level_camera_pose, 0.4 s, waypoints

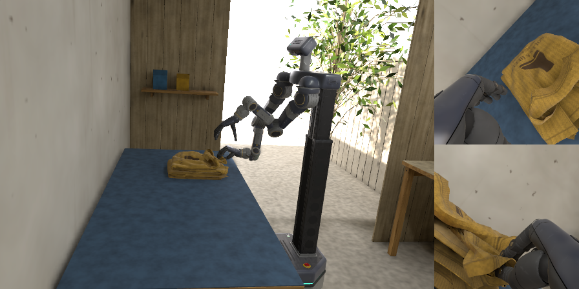R 56 636 2127, -80 59 -10, -58 -81 -8, 0, tips 16 37 125, 22 50 126, 6 48 126, -12 47 122, -28 49 110. L 81 451 1905, 0 100 0, 100 0 -8, 96, tips 15 8 124, 21 -102 125, 4 -102 126, -13 -103 122, -28 -102 104. Base. Camera 1494, 2 25 97, 100 -7 0
R514659782420559490442419492000t500500500i500500500m500500500r500500500l500500500 L520613726500600500600500492096t500500500i500500500m500500500r500500500l500500500 B500500500

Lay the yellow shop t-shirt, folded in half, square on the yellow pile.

R512659782t504537480i497478489m498488493r500501500 Li500501500
